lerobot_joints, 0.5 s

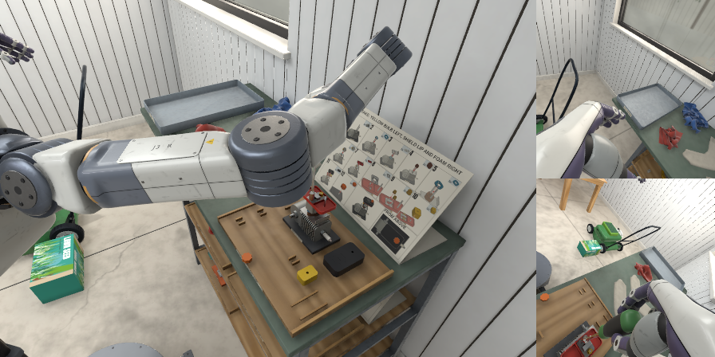R joints -17 101 22 64 134 -96 -84, 422 -592 356, 0 0 -100, 40 92 0, 28, tips 15 26 125, 24 67 126, 7 70 126, -9 40 66, -21 39 59. L joints 47 71 -15 121 80 -73 85, 518 274 437, 25 -72 -64, -91 -41 11, 96, tips 15 12 123, 21 -106 124, 4 -106 125, -13 -107 122, -28 -104 102. Torso joints 788. Camera -218 -630 739, 75 18 -63, 23 -97 0
{"right_j1.pos": -17.0, "right_j2.pos": 100.6, "right_j3.pos": 21.9, "right_j4.pos": 63.8, "right_j5.pos": 134.4, "right_j6.pos": -95.8, "right_j7.pos": -83.6, "right_grip.pos": 29, "right_thumb_x.pos": 15.4, "right_thumb_y.pos": 25.7, "right_thumb_z.pos": 124.6, "right_index_x.pos": 23.9, "right_index_y.pos": 66.9, "right_index_z.pos": 125.7, "right_middle_x.pos": 6.6, "right_middle_y.pos": 69.8, "right_middle_z.pos": 125.8, "right_ring_x.pos": -9.5, "right_ring_y.pos": 39.8, "right_ring_z.pos": 66.4, "right_little_x.pos": -21.0, "right_little_y.pos": 39.3, "right_little_z.pos": 59.4, "left_j1.pos": 47.3, "left_j2.pos": 70.9, "left_j3.pos": -15.0, "left_j4.pos": 121.4, "left_j5.pos": 79.7, "left_j6.pos": -73.0, "left_j7.pos": 85.2, "left_grip.pos": 100, "left_thumb_x.pos": 15.0, "left_thumb_y.pos": 12.0, "left_thumb_z.pos": 123.1, "left_index_x.pos": 21.1, "left_index_y.pos": -105.6, "left_index_z.pos": 124.2, "left_middle_x.pos": 4.0, "left_middle_y.pos": -106.2, "left_middle_z.pos": 125.3, "left_ring_x.pos": -12.6, "left_ring_y.pos": -106.9, "left_ring_z.pos": 121.5, "left_little_x.pos": -28.2, "left_little_y.pos": -104.4, "left_little_z.pos": 102.2, "t1.pos": 788.3}

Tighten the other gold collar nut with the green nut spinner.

{"right_j1.pos": -19.4, "right_j2.pos": 102.1, "right_j3.pos": 22.2, "right_j4.pos": 62.7, "right_j5.pos": 136.3, "right_j6.pos": -96.5, "right_j7.pos": -86.7, "right_grip.pos": 11, "right_thumb_x.pos": 16.2, "right_thumb_y.pos": 40.0, "right_thumb_z.pos": 120.6, "right_index_x.pos": 22.8, "right_index_y.pos": 61.1, "right_index_z.pos": 123.6, "right_middle_x.pos": 6.4, "right_middle_y.pos": 63.3, "right_middle_z.pos": 123.3, "right_ring_x.pos": -9.6, "right_ring_y.pos": 39.8, "right_ring_z.pos": 63.4, "right_little_x.pos": -21.0, "right_little_y.pos": 39.3, "right_little_z.pos": 56.4, "left_j1.pos": 47.3, "left_j2.pos": 70.9, "left_j3.pos": -15.0, "left_j4.pos": 121.3, "left_j5.pos": 79.8, "left_j6.pos": -73.0, "left_j7.pos": 85.1, "left_grip.pos": 100, "left_thumb_x.pos": 15.0, "left_thumb_y.pos": 12.0, "left_thumb_z.pos": 123.1, "left_index_x.pos": 21.1, "left_index_y.pos": -105.6, "left_index_z.pos": 124.2, "left_middle_x.pos": 4.0, "left_middle_y.pos": -106.2, "left_middle_z.pos": 125.3, "left_ring_x.pos": -12.6, "left_ring_y.pos": -106.9, "left_ring_z.pos": 121.5, "left_little_x.pos": -28.2, "left_little_y.pos": -104.4, "left_little_z.pos": 102.2, "t1.pos": 788.3}
